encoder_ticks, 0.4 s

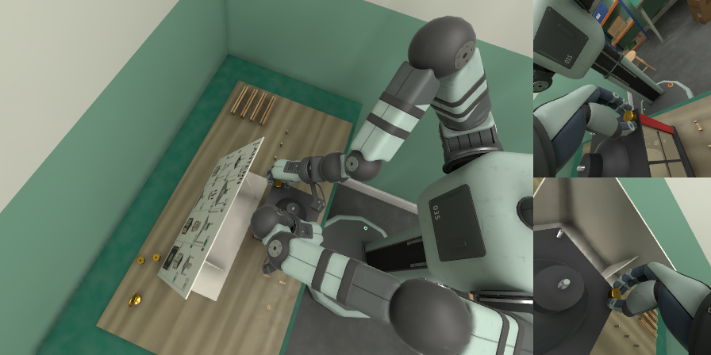R joints 139 6 39 121 51 12 30, 495 -125 192, 7 -2 -100, 95 -30 7, 17, tips 13 23 105, 20 53 105, 5 53 105, -8 36 47. L joints 123 -6 22 76 -29 -86 -126, 421 33 192, -8 -1 -100, 100 5 -8, 17, tips 12 -23 105, 20 -53 106, 5 -52 106, -9 -36 47. Torso joints 727. Base. Camera 572 147 880, -6 -38 -92, -100 -5 8
3631,2111,2487,3427,2634,2184,2391,17,13,23,105,20,53,105,5,53,105,-8,36,47,3450,1975,2295,2912,1716,1072,611,17,12,-23,105,20,-53,106,5,-52,106,-9,-36,47,727,0,0,2048

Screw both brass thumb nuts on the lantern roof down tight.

3643,2315,2414,3462,2366,2248,1849,22,13,21,105,20,57,105,5,57,105,-8,35,48,3485,2108,2338,3046,1807,1276,793,23,13,-19,105,21,-57,106,5,-57,106,-9,-36,47,727,0,0,2048
